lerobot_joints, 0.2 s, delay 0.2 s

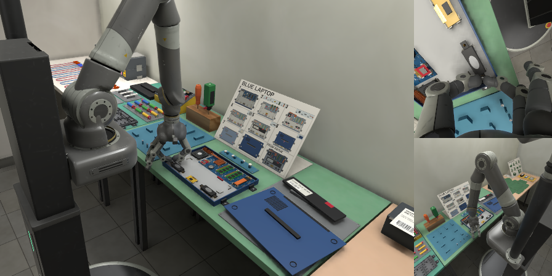R joints -6 31 10 139 -31 13 -113, 387 88 24, 0 -1 -100, -88 47 0, 1, tips 0 -14 158, 30 95 176, 0 10 160, -30 95 176. Torso joints 785. Base. Camera -224 -868 737, 56 68 -47, 79 -61 5
{"j1.pos": -5.8, "j2.pos": 30.7, "j3.pos": 9.9, "j4.pos": 139.5, "j5.pos": -31.3, "j6.pos": 13.4, "j7.pos": -113.5, "grip.pos": 1, "thumb_x.pos": 0.0, "thumb_y.pos": -14.1, "thumb_z.pos": 158.0, "index_x.pos": 30.3, "index_y.pos": 95.3, "index_z.pos": 176.2, "middle_x.pos": 0.0, "middle_y.pos": 10.3, "middle_z.pos": 160.0, "ring_x.pos": -30.3, "ring_y.pos": 94.9, "ring_z.pos": 176.3, "t1.pos": 784.6, "forward.pos": 0.0, "left.pos": 0.0, "turn_left.pos": 0.0}

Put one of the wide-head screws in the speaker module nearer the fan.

{"j1.pos": -6.7, "j2.pos": 31.6, "j3.pos": 9.0, "j4.pos": 139.3, "j5.pos": -31.6, "j6.pos": 12.3, "j7.pos": -112.7, "grip.pos": 1, "thumb_x.pos": 0.0, "thumb_y.pos": -14.7, "thumb_z.pos": 158.2, "index_x.pos": 30.3, "index_y.pos": 94.9, "index_z.pos": 176.4, "middle_x.pos": 0.0, "middle_y.pos": 10.9, "middle_z.pos": 160.0, "ring_x.pos": -30.3, "ring_y.pos": 94.8, "ring_z.pos": 176.4, "t1.pos": 784.6, "forward.pos": 0.0, "left.pos": 0.0, "turn_left.pos": 0.0}
